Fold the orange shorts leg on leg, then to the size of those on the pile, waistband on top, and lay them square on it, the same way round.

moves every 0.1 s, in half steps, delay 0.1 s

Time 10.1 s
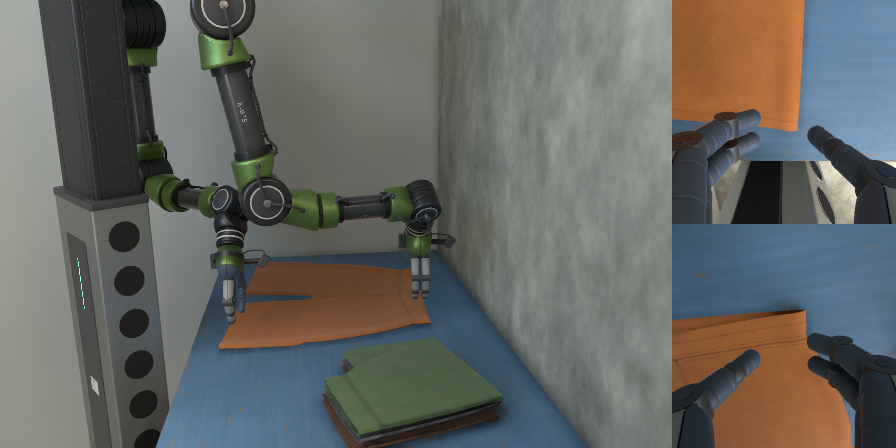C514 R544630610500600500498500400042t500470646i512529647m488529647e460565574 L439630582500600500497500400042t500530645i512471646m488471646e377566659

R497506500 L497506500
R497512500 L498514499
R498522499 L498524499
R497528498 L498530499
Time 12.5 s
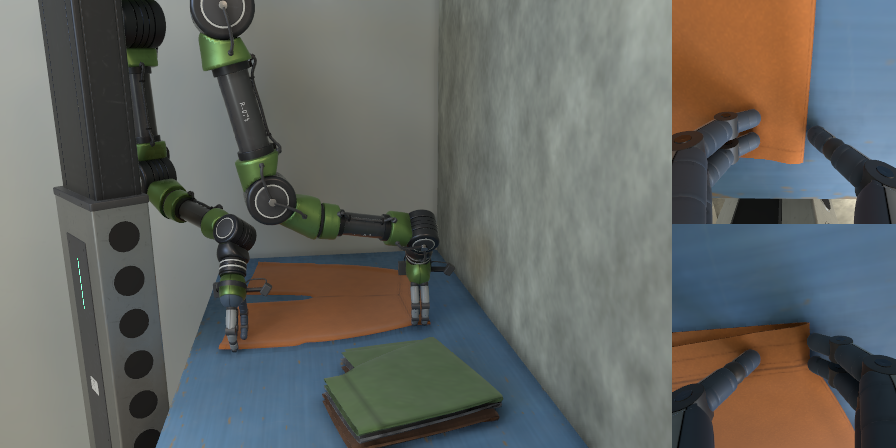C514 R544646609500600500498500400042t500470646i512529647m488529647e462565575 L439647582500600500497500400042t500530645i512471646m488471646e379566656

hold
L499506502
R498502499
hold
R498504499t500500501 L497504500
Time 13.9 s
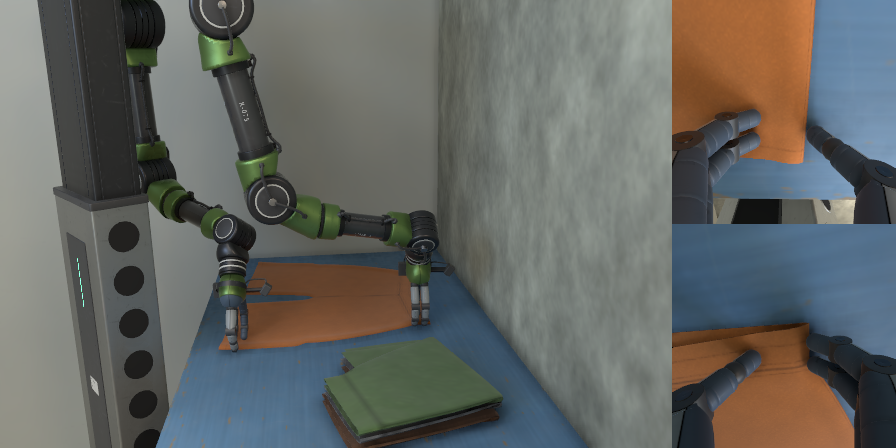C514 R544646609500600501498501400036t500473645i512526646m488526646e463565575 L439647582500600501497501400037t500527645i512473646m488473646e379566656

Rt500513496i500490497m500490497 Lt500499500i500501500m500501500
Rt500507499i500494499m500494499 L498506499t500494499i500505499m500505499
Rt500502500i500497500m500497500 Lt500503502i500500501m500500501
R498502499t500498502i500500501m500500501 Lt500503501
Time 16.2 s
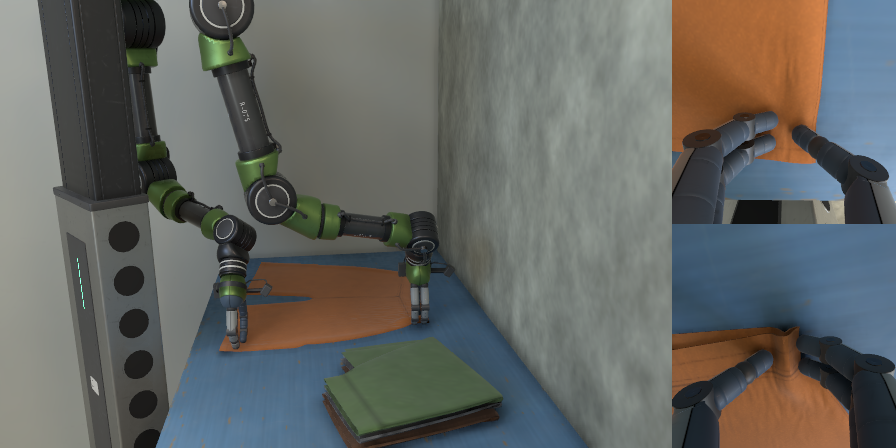C514 R544647609500600500498500400007t500489640i512513643m488514643e463565575 L439647582500600500497500400015t500517645i512486645m488485645e379566656

R498500499t500504500i500496500m500496500 Lt500506501i500492502m500492502
Rt500499502i500499501m500499501 Lt500506501i500492502m500492502
R498502499t500498503i500500502m500500502 Lt500505501i500492502m500492502
R499504502t500497503i500501502m500501502 Lt500505501i500492502m500492502
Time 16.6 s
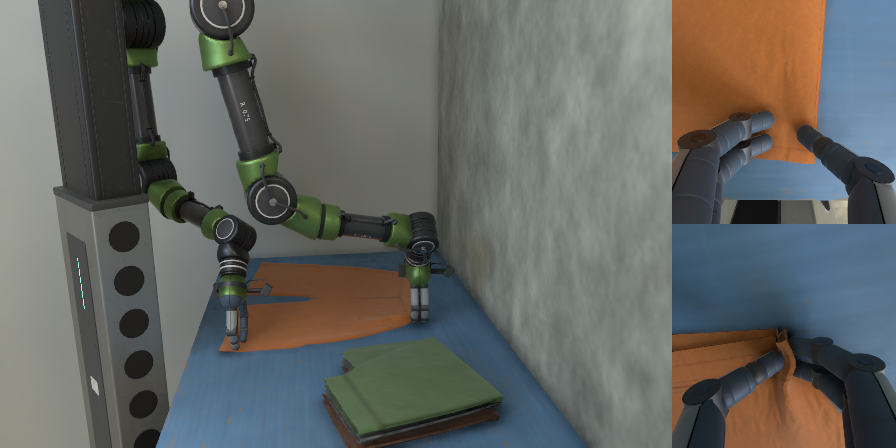C514 R544647609500600500498500400004t500491641i512512644m488512644e463565575 L439647582500600500497500400022t500521645i512482645m488482645e379566656

Rt500496502i500501501m500502501 Li500492502m500492502
Rt500496503m500501501 Lt500505502m500492503
Ri500501501 Li500492503m500492503
Rt500495503m500501501 Lt500499500i500499501m500499501
R498504499t500493503i500502501m500502501 Lt500490497i500507499m500506499
Rt500491503i500504501m500504501 Lt500483493i500513496m500512496
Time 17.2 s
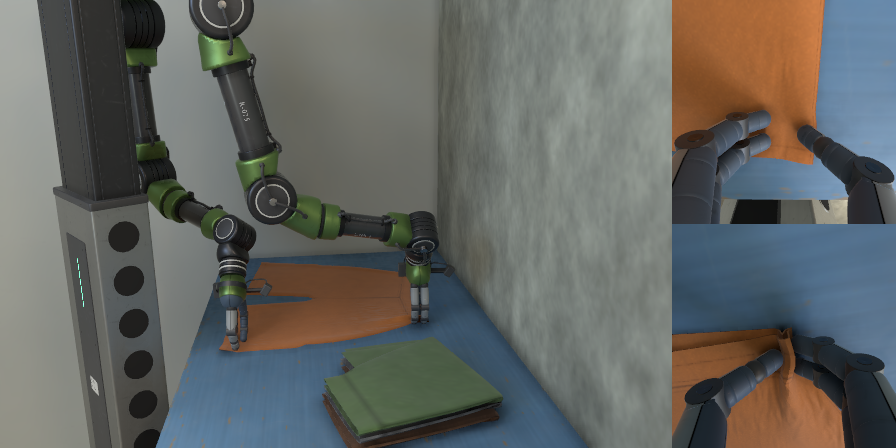C514 R544647609501600500498500400007t500490643i512514646m488514646e463564575 L439647582500600500497500400021t500519645i512481646m488482646e379566656

Rt500490503m500504501 L498506503t500485494
Rt500490503i500504501m500504501 Lt500493498i500507498m500507498
Rt500490503i500503500m500503500 Lt500501502i500502501m500502501
Rt500489503m500503500 Lt500504503i500499501m500500501
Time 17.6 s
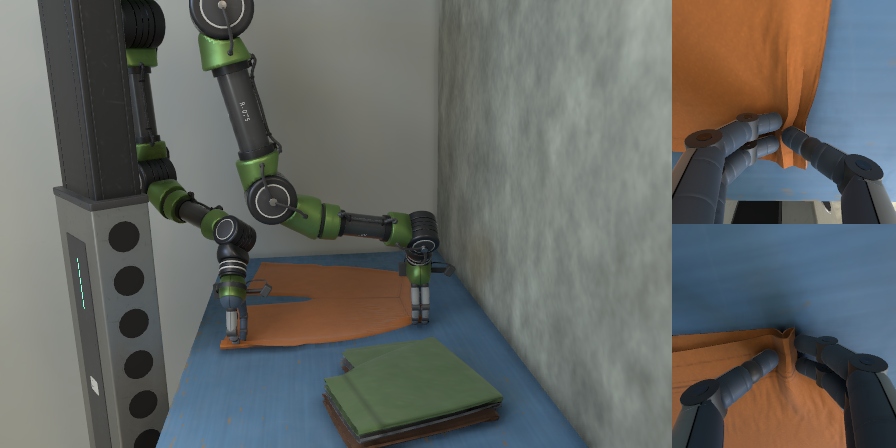C514 R544647609501600500498500400016t500485644i512518647m488518647e463565575 L439647582500600500497500400001t500507641i512489644m488489644e379566656

R494504501t500489503 L497506500t500505503i500499501m500499501
Ri500499500m500501500 L499506502i500499501
Rt500491503i500499500m500499500 Lt500503502i500498501m500499501
Rt500500501i500497499m500497499 Lt500503501m500499501
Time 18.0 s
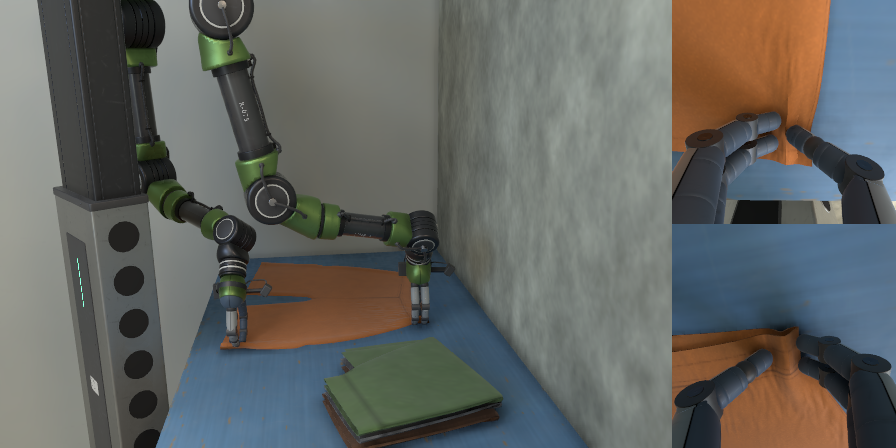C514 R544646609501600500498500400022t500480645i512519647m488520647e463565575 L439647582500600500497500400006t500511643i512489645m488488645e379566656

Rt500511496i500491497m500490497 Lt500504502i500497502m500497502
R497506500t500519492i500485494m500484494 Lt500506502i500496502m500496502
Rt500520491i500485494m500485494 L499504502i500495502m500495502
Rt500517492i500486495m500486495 Lt500502501i500498501m500498501
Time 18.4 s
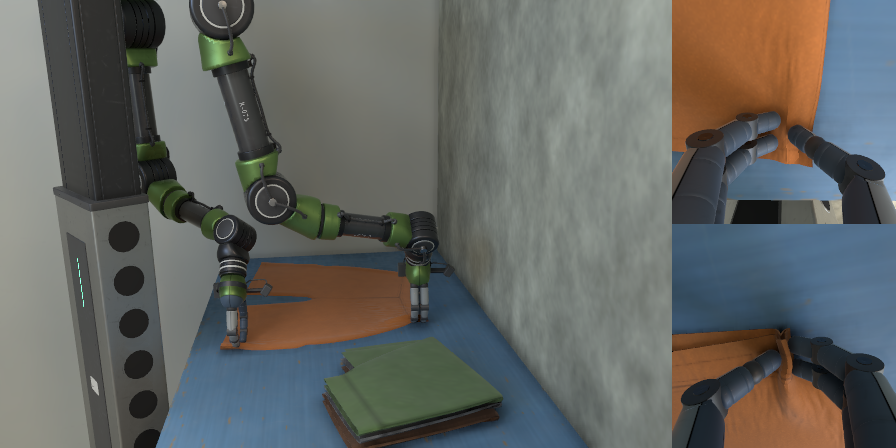C514 R544647609500600500498500400002t500491641i512510643m488510643e463565575 L439647582500600500497500400009t500513644i512488645m488488645e379566656

R498500499t500513494i500489496m500489496 Lt500497500i500501500m500501500
R498502499t500511495i500490497m500490497 Lt500494498i500504499m500504499
Rt500510496i500492497m500492497 L496506502t500493498i500505499m500505499
Rt500508497i500493498m500493498 Lt500496498i500504499m500504499
R498504499t500507498i500494499m500494499 Lt500499500i500501500m500502500
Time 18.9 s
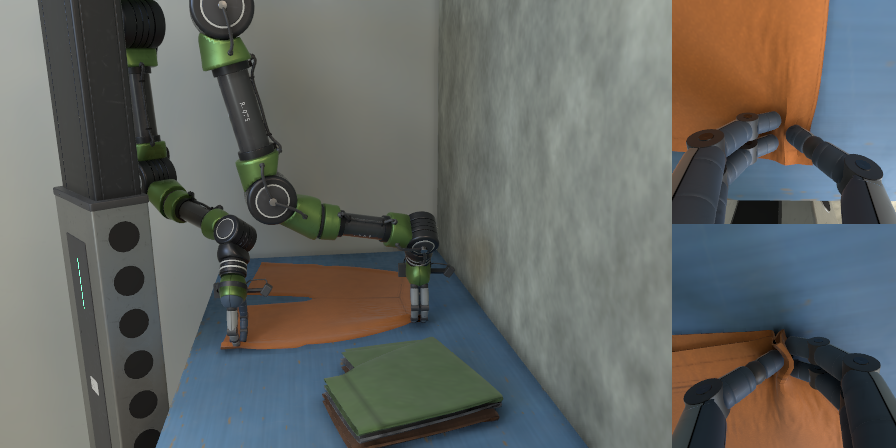C514 R544647609500600500498500400001t500491641i512509644m488509644e463565575 L439647582500600500497500400003t500509643i512489645m488489645e379566656

Rt500506499i500495499m500495499 L497506500t500501501m500500501
Rt500505499i500496499m500496499 Lt500502502i500499501m500499501
Rt500510496i500491497m500491497 Lt500499500i500502500m500502500
Lt500495498i500505499m500505499
R497504500t500517492i500486494m500486494 Lt500488494i500510496m500510496
Rt500519490i500484493m500484493 Lt500485492i500513494m500513494
Rt500523486i500480490m500481490 Lt500479488i500519491m500519491
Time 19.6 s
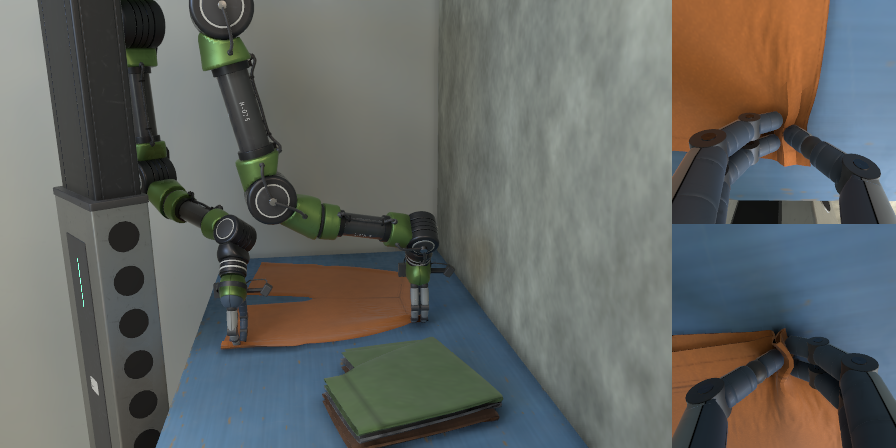C514 R544647609500600500498500400000t500492642i512509645m488509644e463565575 L439647582500600500497500400000t500507642i512491645m488491645e379566656

R498504499t500523486m500480490 L497504500t500477486i500520490m500521490
Ri500480490m500480490
Rt500523486 Lt500477486m500521490
L496506499i500520490
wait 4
R498500499 L497500500
R498496499502502501500 L497494500497500500500
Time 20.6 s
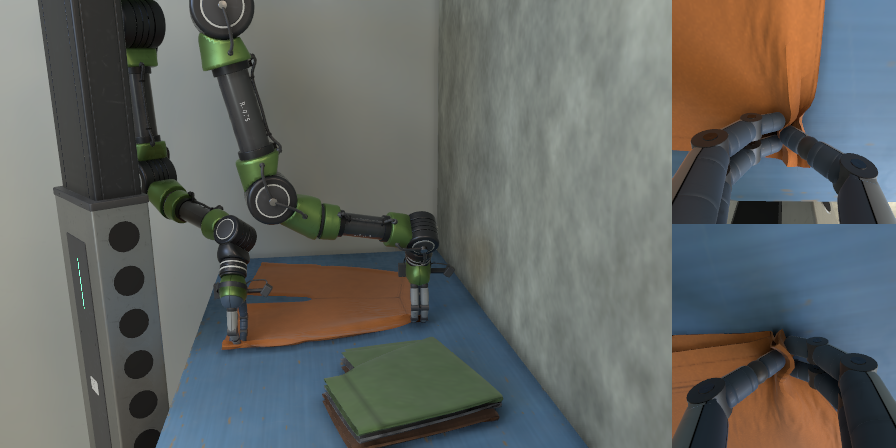C514 R544647609500600500498500400000t500493642i512509644m488509644e463565575 L439647582500600500497500400000t500505641i512492644m488492644e379566656

R498490499 L496484502496500499500
R497484500 L496474502494500498500i500520490
R498476503500500500500 L496462505492500497500
R499470504 L496456509491500496500
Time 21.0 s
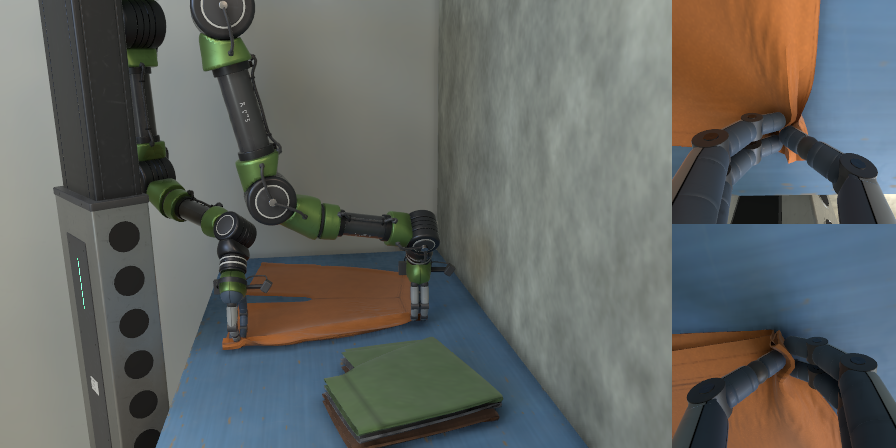C514 R544645609500600501497501400000t500493642i512508644m488509644e462565574 L439643583501600497497497400000t500505641i512493644m488492645e377566658

R500468507 L496452512491500496500m500521489
R498468509 L498450516492500497500
R499468512 L498450519494500498500
R500468513 L499450522
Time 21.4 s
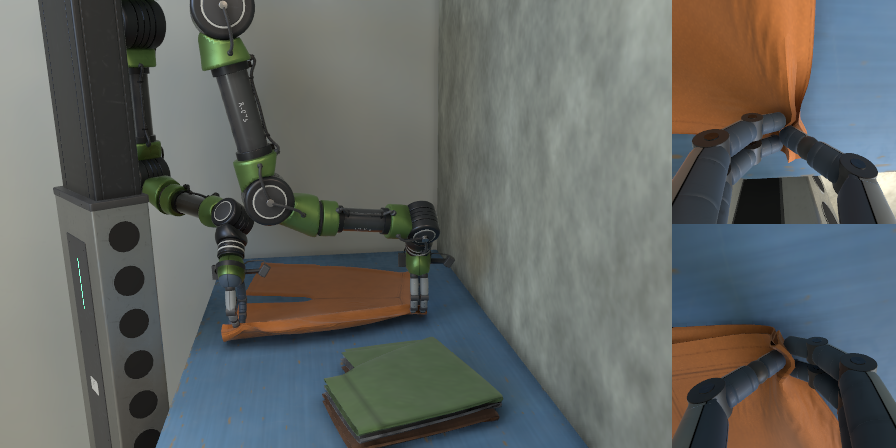C514 R544640610500600500497500400000t500493642i512508644m488509644e461565574 L439635585503600492497492400000t500505641i512493644m488492645e373566662

R500468513 L498452526
R499468514 L499452527
R499468517 L499454532
R500470520 L499454534502500501500
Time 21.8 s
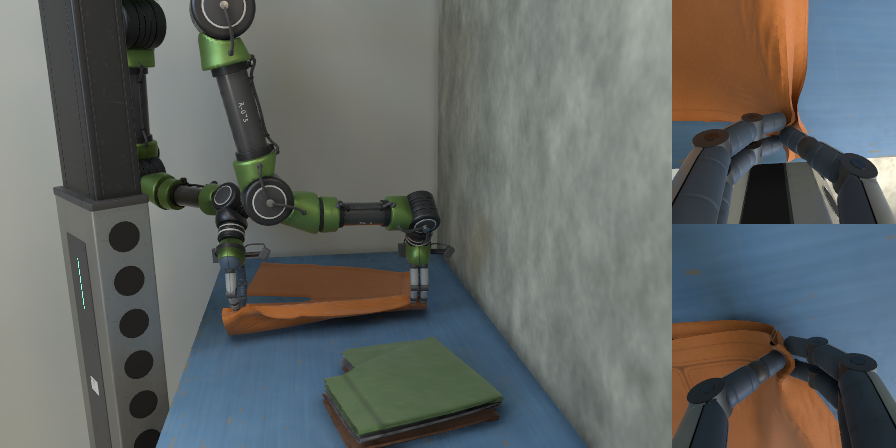C514 R544635613500600500497500400000t500493642i512508644m488509644e461565575 L439627590503600491497491400000t500505641i512493644m488492645e370566664

R499470522 L499456537
R499472522 L501458538
R500474520 L499462537502500501500
R499478517 L500468533
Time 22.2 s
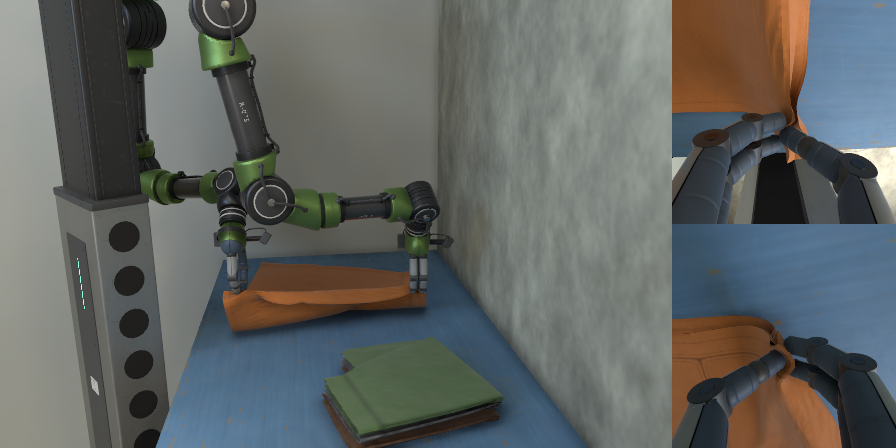C514 R544630616500600500497500400000t500493642i512508644m488508644e461565575 L440620596502600492497492400000t500505641i512493644m488492645e366565665

R499484514 L499476527
R499488512 L500482520
R500492507 L499490512
hold
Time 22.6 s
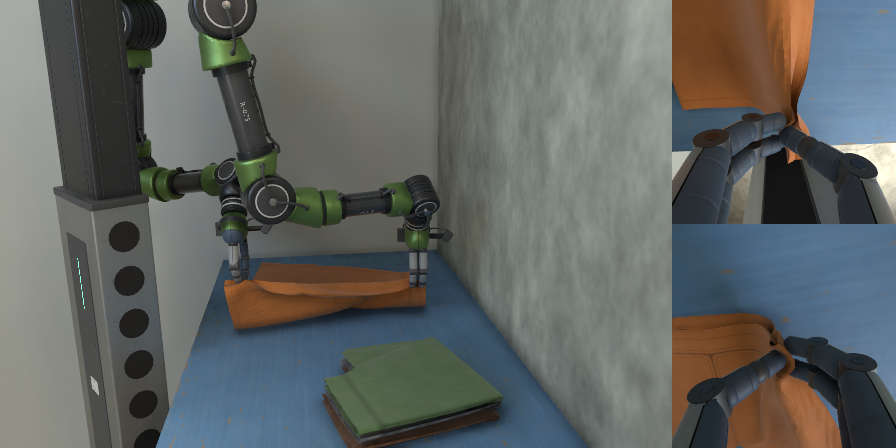C514 R544628618500600500497500400000t500493642i512508644m488508644e461565576 L440616600502600492497492400000t500505641i512493644m488492645e365565665

hold
L497498500
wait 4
R498492503 L499494504
R498488506 L499486512502500501500
R499484512 L498480519
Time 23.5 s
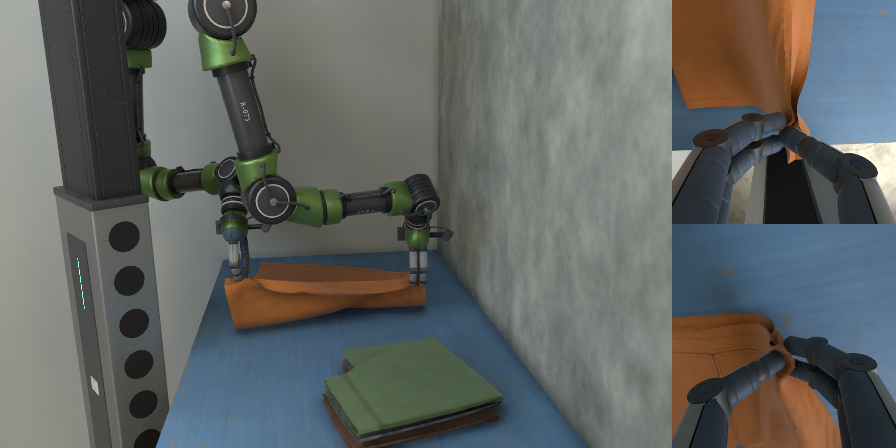C514 R544627619500600500497500400000t500493642i512508644m488508644e461565576 L440615601502600492497493400000t500505641i512493644m488492645e365565665

R499482514 L499476527
R500482520 L499474537
R499480524 L500472546
R499478532 L499468554503498500500
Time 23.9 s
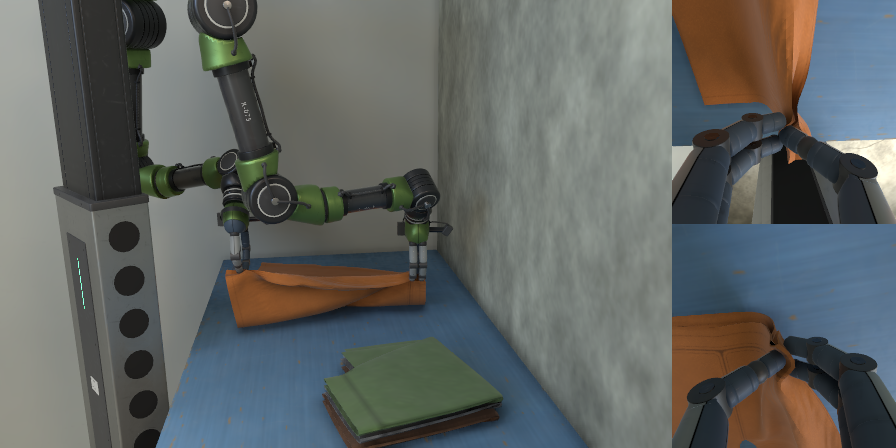C514 R545625622500600500497500400000t500493642i512508644m488508644e462565577 L440611607501600493497493400000t500505641i512493644m488492645e362565665

R498476536 L500466563
R500476540498500499500 L499466570506498499500
R500476543 L502466577
R502478544 L501468581507498498500
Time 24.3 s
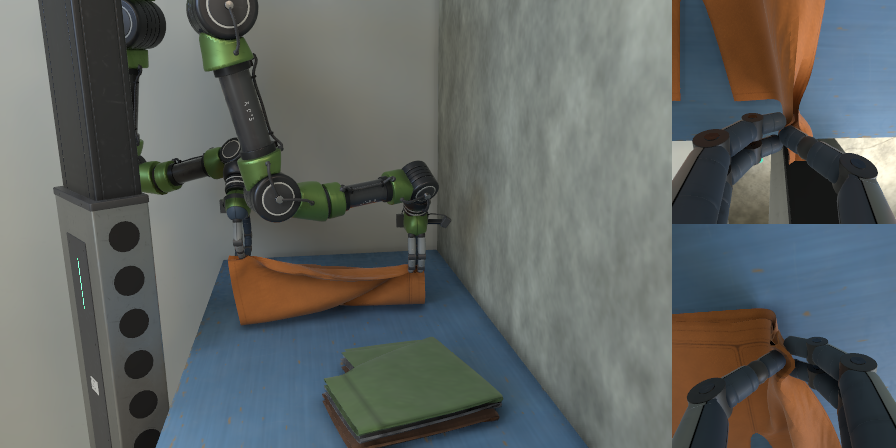C514 R545621628500600500497500400000t500493642i512508644m488508644e464564579 L441605618502600495498495400000t500505641i512493644m488492645e359564664

R500480546501500498500 L501470584508498496500
R500482546 L501474584509498494500
R501484548 L501478584511498496500
R501486548501500498500 L502482587510498497500
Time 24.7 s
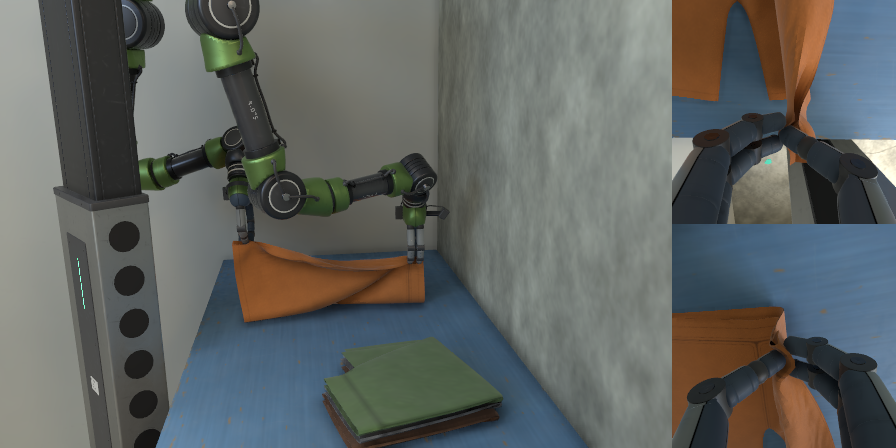C514 R545618636501600500497500400000t500493642i512508644m488508644e466563581 L441601632504600499499499400000t500505641i512493644m488492645e355564661

R500488550 L501484588510498497500
R501490548 L501488591508498496500
R502492550 L501492591510498497500
R501494551500500497500 L501496591511498496500
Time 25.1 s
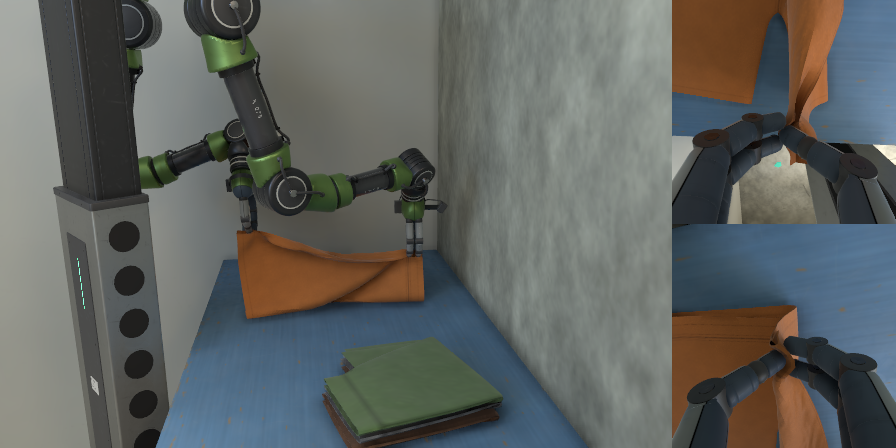C514 R546616645501600500497500400000t500493642i512508644m488508644e469562585 L442599648506600503501503400000t500505641i512493644m488492645e355564656

R500496550 L502498590511496496500
R500498550 L502502590511496496500
R501500548501500498500 L502504590512496494500
R501504548 L501508588514496495500
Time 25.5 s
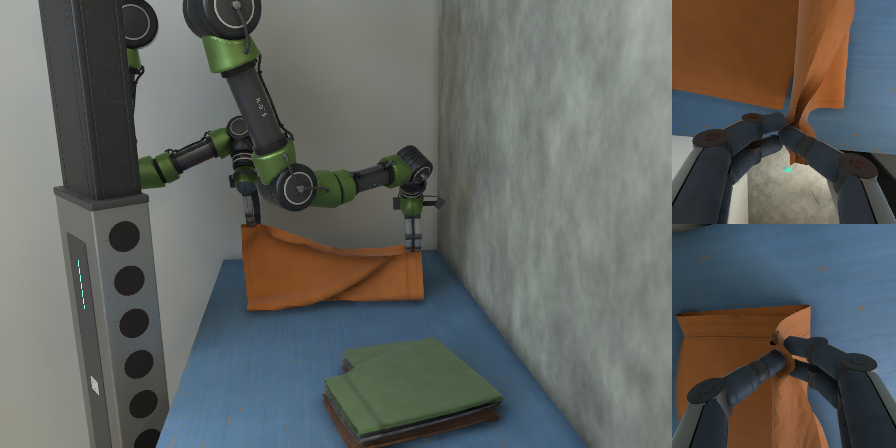C514 R546616653502600500497500400000t500493642i512508644m488508644e472561588 L442599664509599509503509400000t500505641i512493644m488492645e357564652

R501504548501500496500 L502512587514496495500
R499508547 L501516584514496495500
R500508546 L501518584512496494500
R502512544500500497500 L501522581512496494500
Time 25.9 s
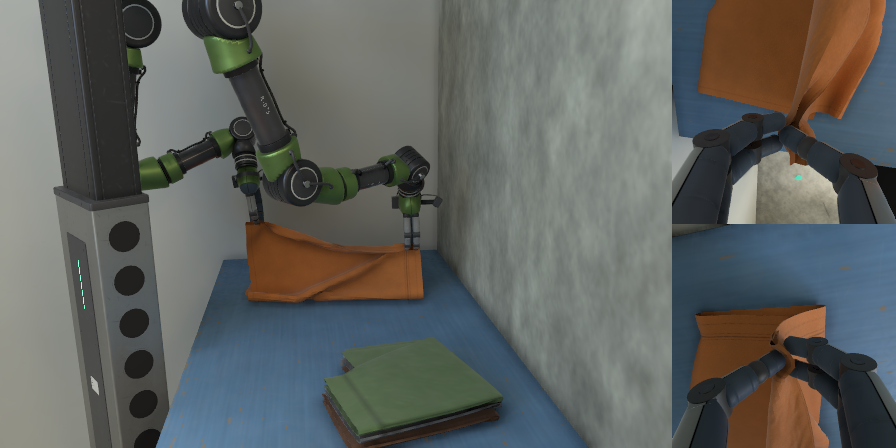C514 R546618662504600500497500400000t500493642i512508644m488508644e474559593 L443602678511598516505516401000t500505641i512493644m488492645e360564650

R502514544501500496500 L501524578511498496500
R500516543 L502528577511498496500
R498518542 L501532574510498497500
R501518538501500496500 L501534571507498498500
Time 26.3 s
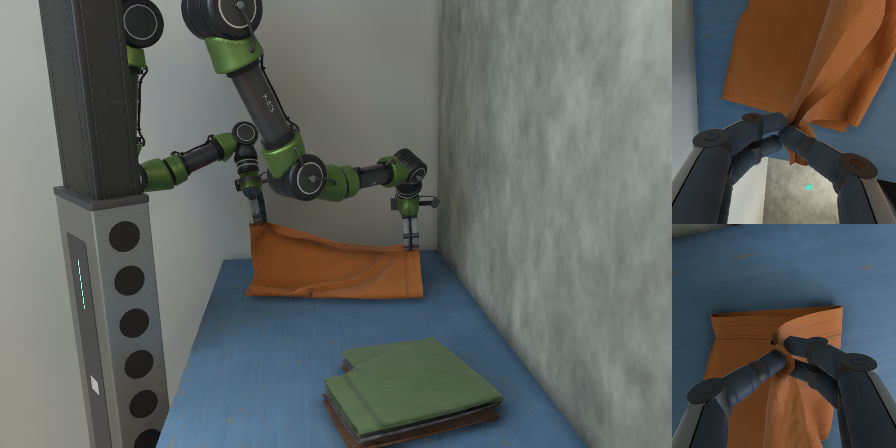C514 R547621669506600500497500400000t500493642i512508644m488508644e476557597 L443606692514597522507521402000t500505641i512493644m488492645e364565649

R499520537 L501536568
R501522536 L500540566
R500524533500500497500 L500542560503500502500
R500526530501500496500 L500544556502502504500
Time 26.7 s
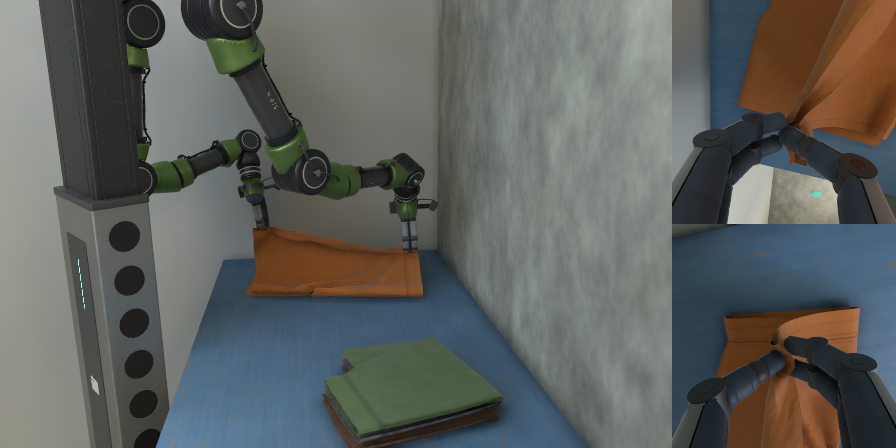C514 R547625676507600500497500400000t500493642i512508644m488508644e479555601 L444613704514596523507522403000t500505641i512493644m488492645e370566652

R501526528 L500546553502502507500
R501528526501500496500 L501548548501504508500
R500528523 L500548543501504508500
R499526517 L501544536501504508500
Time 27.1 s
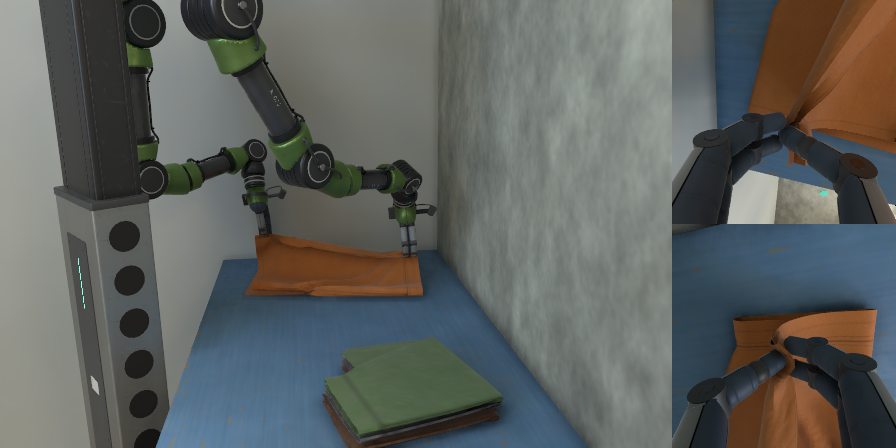C514 R547630680509600500497500400000t500493642i512508644m488508644e481553605 L444622712510597523505523403000t500505641i512493644m488492645e375566656

R500524513500500497500 L501540528502502507500
R500520510 L499536522501502506500
R500518507 L498530516
R498514506501500498500 L499524512500502503500
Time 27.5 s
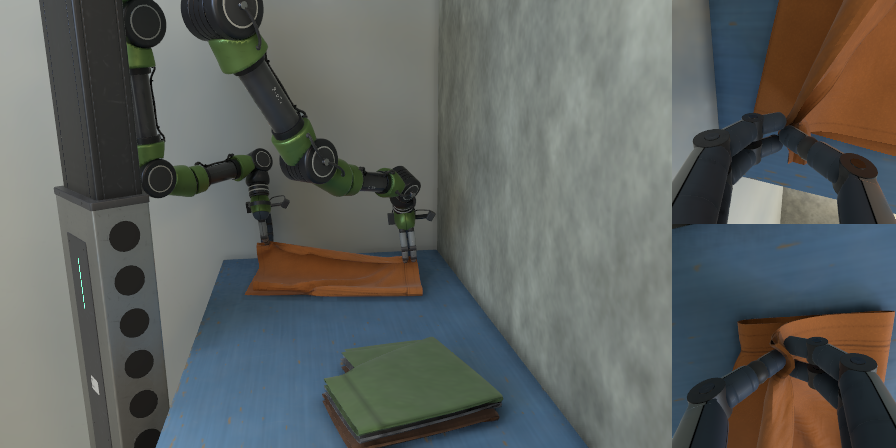C514 R547634683510599499497500400000t500493642i512508644m488508644e482551608 L444628717507597524502523403000t500505641i512493644m488492645e379566659

R499510504 L500518507
L499510504500500503500
hold
hold
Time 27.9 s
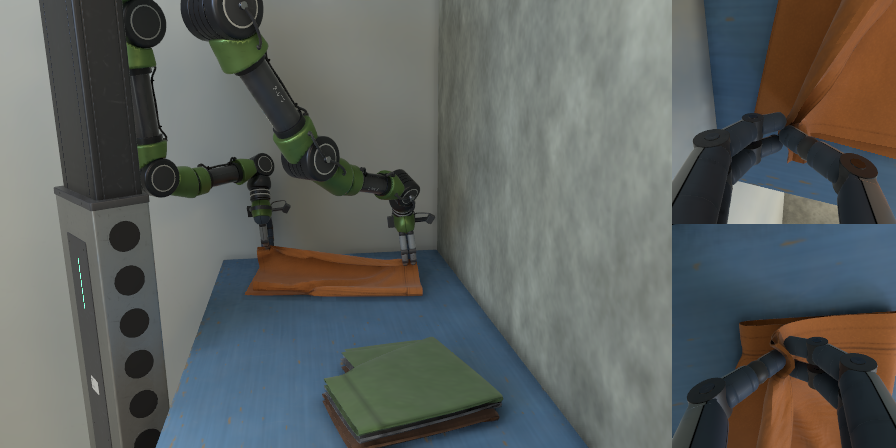C514 R547636683511599500497500400000t500493642i512508644m488508644e483550609 L444631718506597524502523403000t500505641i512493644m488492645e380566661

hold
R498500499500500497500 L498502499
R498504499 L497508500
R499508502497498498500 L498514503500502503500
R499510504 L498520506499502504500
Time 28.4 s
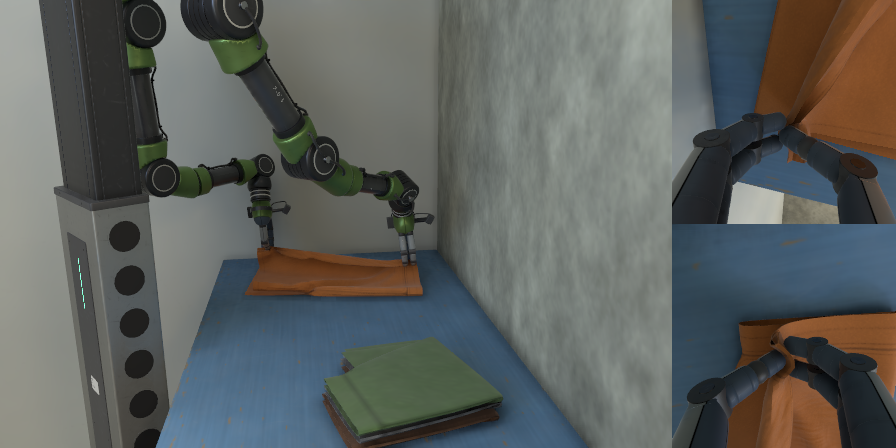C514 R547636684512599499497499400000t500493642i512508644m488508644e483550609 L444632718505597524501524403000t500505641i512493644m488492645e380566661

R499512504494500498500 L498524506
R499514504 L498526506498502503500
R499514504494500498500 L497524508498502503500
R499514504 L497524508498502503500t500478486
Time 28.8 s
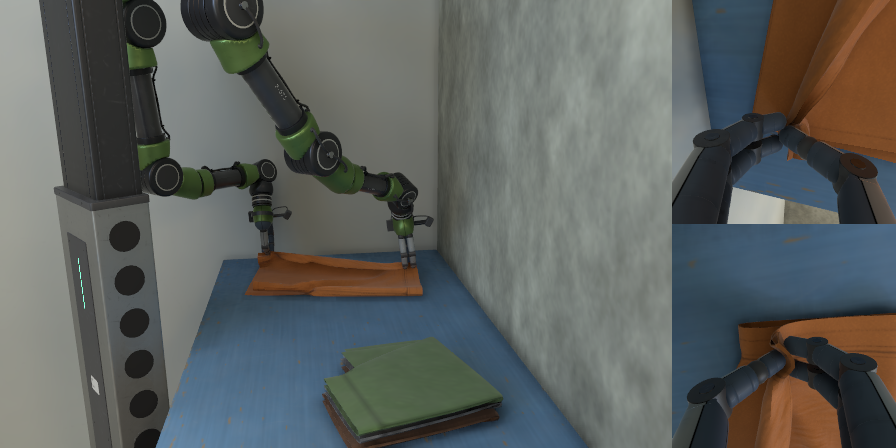C514 R547639685513599496497496400000t500493642i512508644m488508644e485547612 L444637719503597522500522403000t500505641i512493644m488492645e382566663

R499512504495498496500 L498524506499502504500
R499514504 L498524506499502504500
R499510502497500498500i500480490 L499520504
R499508502 L498516503499502502500
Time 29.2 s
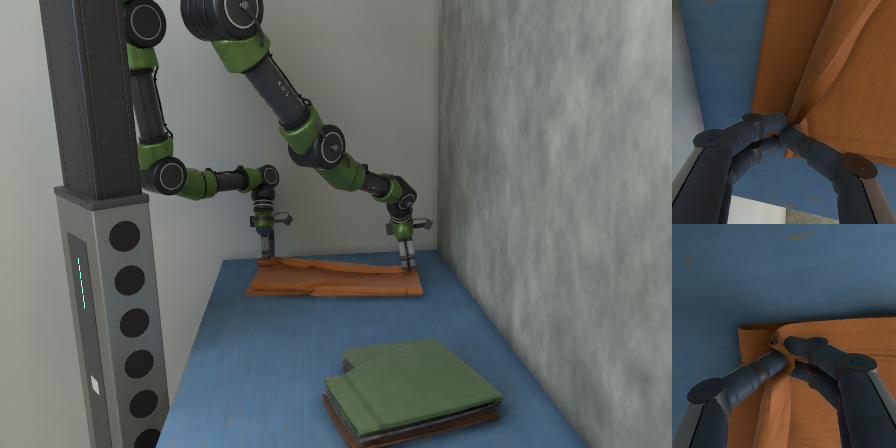C514 R547642686514599494498494400000t500493642i512508644m488508644e487543616 L444641721501598521498521402000t500505641i512493644m488492645e384566665

R498504499498500499500
R498500499
hold
hold
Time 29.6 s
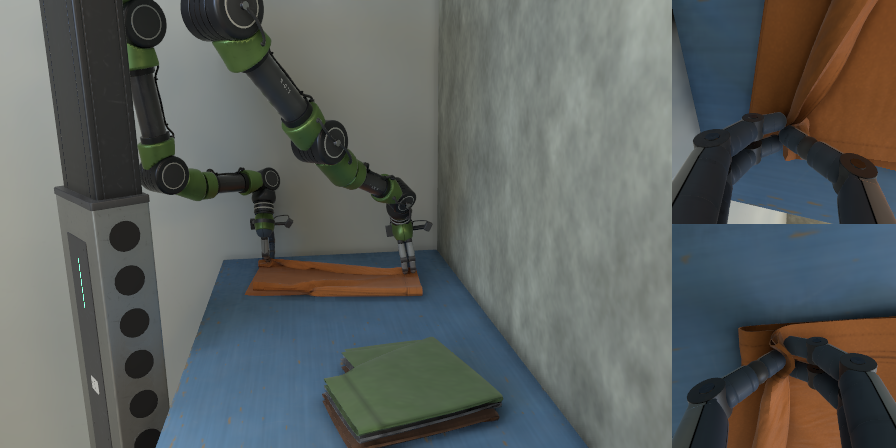C514 R547642686514599493498493400000t500493642i512508644m488508644e488542617 L444642721501598521497521402000t500505641i512493644m488492645e385566666

hold
Rt500520488i500482491m500483492 Lt500481488i500517491m500518490
Rt500509496i500492497m500492497 Lt500492496i500507496m500508496
Rt500496502i500503501m500503501 Lt500507503i500496501m500497501
Rt500491504i500507502m500507503 Lt500512504i500491502m500492502
Rt500490504i500507502m500508503 Lt500514505i500490503m500491502
Rt500491503i500506501m500507502
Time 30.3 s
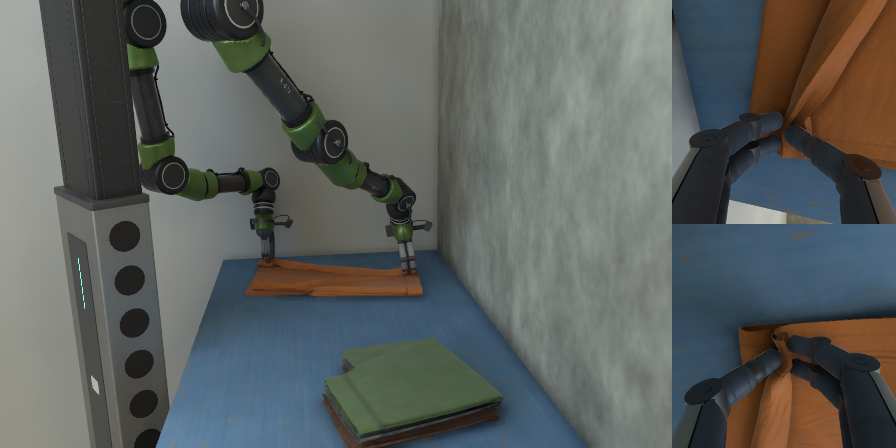C514 R548642686514599493498493400011t500485645i512514646m488513646e488542617 L444642721501598521497521402010t500514645i512487646m488487646e385566666

Rt500497501i500502501m500503501 Lt500503501i500497501m500497501
Rm500500499
Rt500499499i500502499m500502499 Lt500501500i500498500m500498500
Ri500502499
Lt500502500
hold
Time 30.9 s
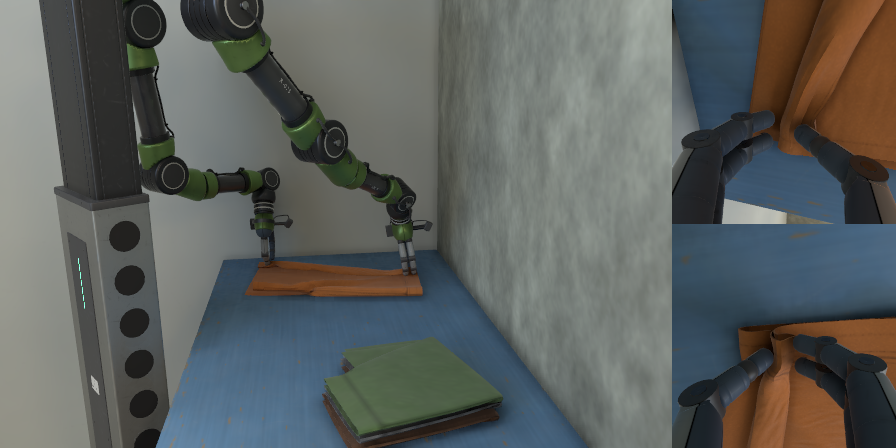C514 R547642686514599493498493400020t500481645i512518646m488518646e488542617 L444642721501598521497521402020t500519646i512482647m488482647e385566666

Rt500497500i500503500m500503500 Lt500503500i500497500m500497500
Lm500497500
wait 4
Rt500497500i500503500m500503500 Lt500503500i500497500m500497500
hold
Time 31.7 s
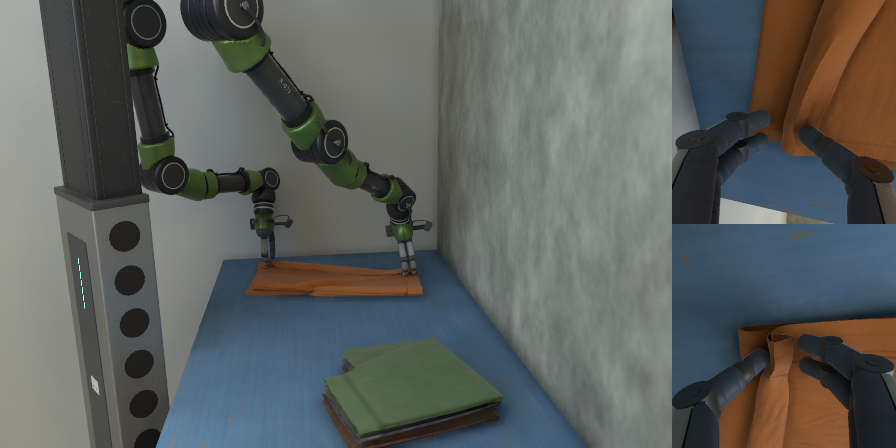C514 R547642686514599493498493400027t500477645i512521646m488521646e488542617 L444642721501598521497521402026t500522646i512479647m488479647e385566666

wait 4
Rt500497500i500503500m500503500 Lt500503500i500497500m500497500
hold
hold
hold
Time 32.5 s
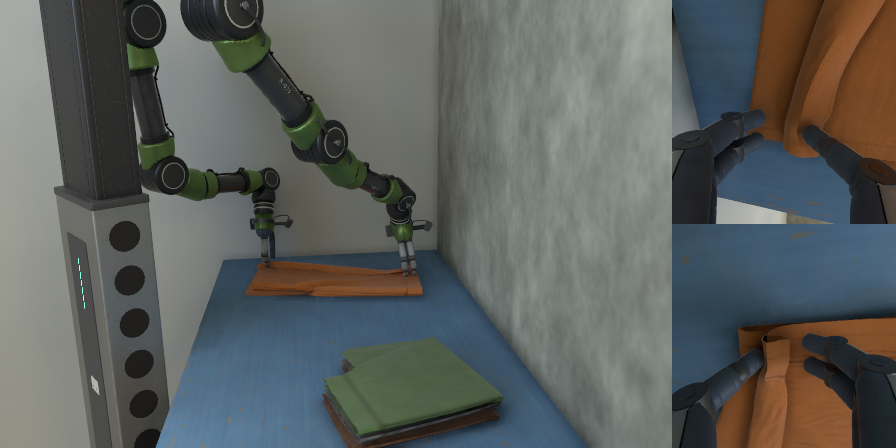C514 R547642686514599493498493400037t500472646i512526646m488526646e488542617 L444642721501598521497521402036t500527646i512474647m488474647e385566666

Lt500501499i500499499
hold
Rt500497500i500503500m500503500 Lt500503500i500497500m500497500
Lt500503500i500497500
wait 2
Rt500497500i500504500m500503500 Lt500503500i500497500m500497500
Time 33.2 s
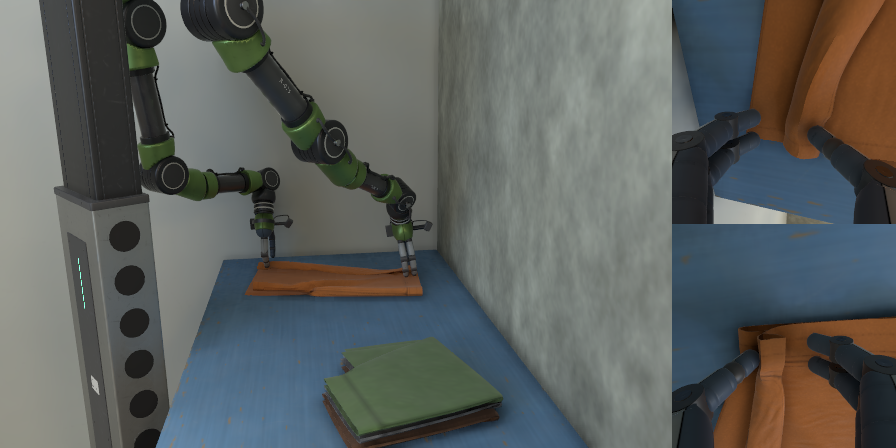C514 R547642686514599493498493400043t500469646i512529646m488529646e488542617 L444642721501598521497521402043t500530645i512471647m488471647e385566666

Rm500503500 Lt500503500i500497500
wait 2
Rt500497500i500503500m500504500 Lt500504500i500496500m500496500
hold
Lt500503500i500497500
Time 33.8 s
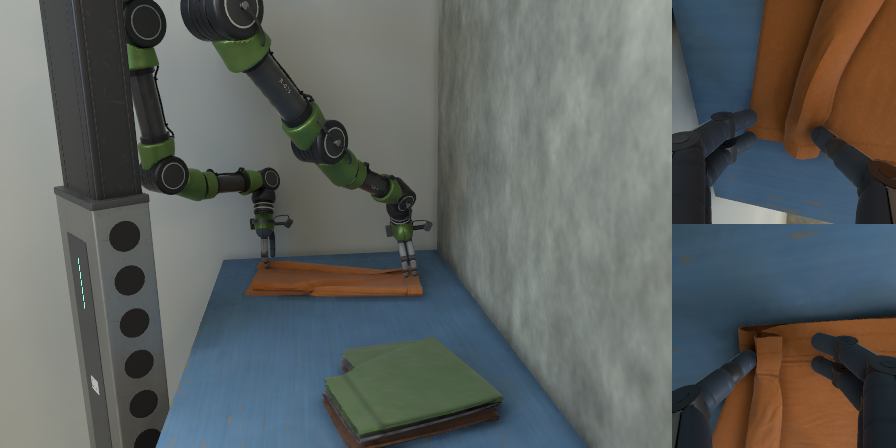C514 R547642686514599493498493400050t500466646i512533646m488533646e488542617 L444642721501598521497521402051t500534645i512467647m488467647e385566666

hold
Rt500496500i500504500m500503500 Lt500503500i500497500m500497500
Li500497500
Rt500497500
hold
